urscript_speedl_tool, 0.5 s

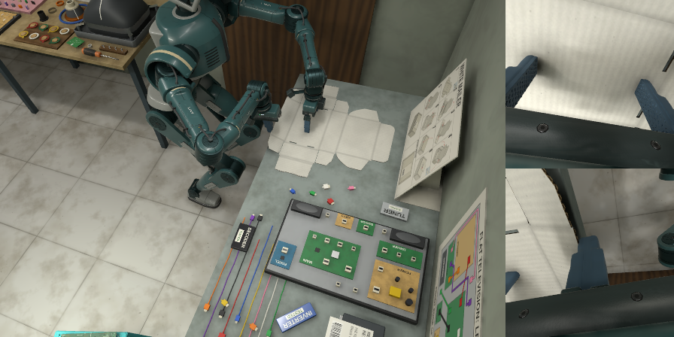R -14 1132 989, 17 99 -1, -92 16 35, 0. L 150 1141 1038, 0 100 0, 36 0 93, 110. Base. Camera 1876, -6 81 58, 100 7 0

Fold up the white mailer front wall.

speedl(in_tool([-0.004, -0.080, -0.048, -0.09, -0.26, 0.01]), a=5) # right
rq_move(255) # right
speedl(in_tool([0.000, 0.000, 0.000, 0.00, 0.00, 0.00]), a=5) # left
rq_move(0) # left
set_base([0.000, 0.000, 0.000])
